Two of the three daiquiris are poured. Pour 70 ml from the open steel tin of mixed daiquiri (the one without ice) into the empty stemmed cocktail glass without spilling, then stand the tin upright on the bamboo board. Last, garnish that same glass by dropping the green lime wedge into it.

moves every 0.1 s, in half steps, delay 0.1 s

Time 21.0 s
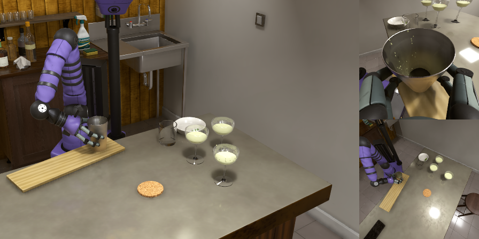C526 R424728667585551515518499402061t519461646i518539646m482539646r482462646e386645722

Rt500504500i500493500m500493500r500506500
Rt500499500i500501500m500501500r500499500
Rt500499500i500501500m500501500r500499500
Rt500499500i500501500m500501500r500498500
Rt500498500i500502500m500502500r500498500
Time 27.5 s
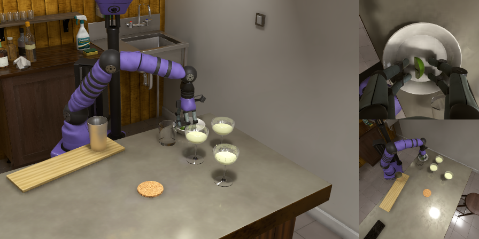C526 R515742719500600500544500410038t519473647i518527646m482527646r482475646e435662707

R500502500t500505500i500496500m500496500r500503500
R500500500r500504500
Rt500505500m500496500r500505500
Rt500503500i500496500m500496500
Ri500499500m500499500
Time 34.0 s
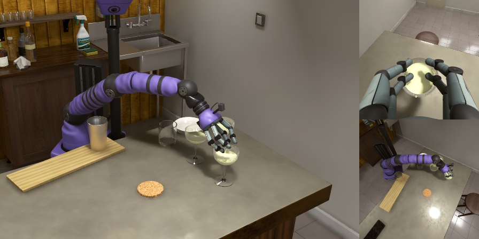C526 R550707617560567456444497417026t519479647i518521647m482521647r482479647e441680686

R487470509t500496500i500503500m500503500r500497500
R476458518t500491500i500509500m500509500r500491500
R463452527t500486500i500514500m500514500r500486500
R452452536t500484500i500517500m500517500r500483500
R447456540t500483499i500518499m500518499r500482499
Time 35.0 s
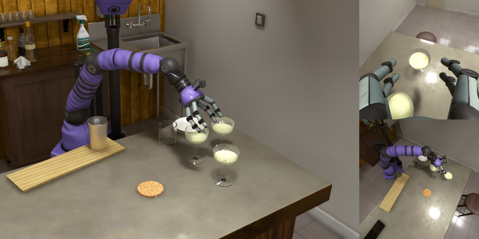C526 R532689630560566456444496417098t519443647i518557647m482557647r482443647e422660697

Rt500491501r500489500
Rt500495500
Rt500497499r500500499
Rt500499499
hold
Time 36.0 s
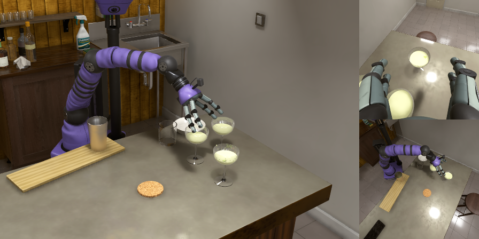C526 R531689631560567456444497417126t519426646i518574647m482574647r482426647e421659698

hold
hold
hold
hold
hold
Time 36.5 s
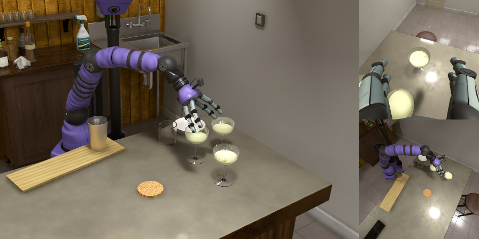C526 R531689631560567456444497417126t519426646i518574647m482574647r482426647e421659698

hold
hold
hold
hold
hold
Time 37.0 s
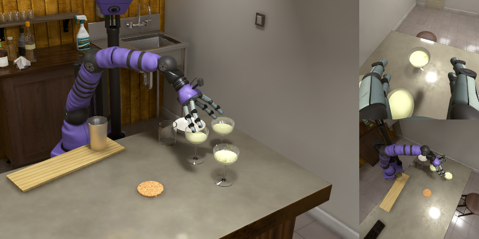C526 R531689631560567456444497417126t519426646i518574647m482574647r482426647e421659698

done
